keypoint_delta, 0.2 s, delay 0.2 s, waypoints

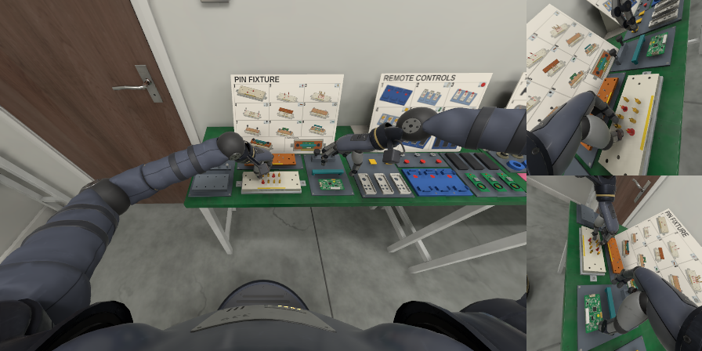R 243 431 373, 0 100 0, -83 0 56, 74, tips 15 2 125, 23 91 125, 7 91 125, -10 40 66, -22 39 59. L 0 506 403, 0 100 0, -70 0 -72, 6, tips 15 -32 124, 16 -59 125, 7 -45 62, -10 -42 56, -22 -42 51. Base. Head 0 52. Camera 1347, 0 79 62, 100 0 0

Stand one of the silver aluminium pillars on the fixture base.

R500500500495500502503499497t500500500i499500500m499500500r500500500l500500500 L498477500499500502499500502t500501500i500496500m500502505r500501504l500502504 B500500500 E499500
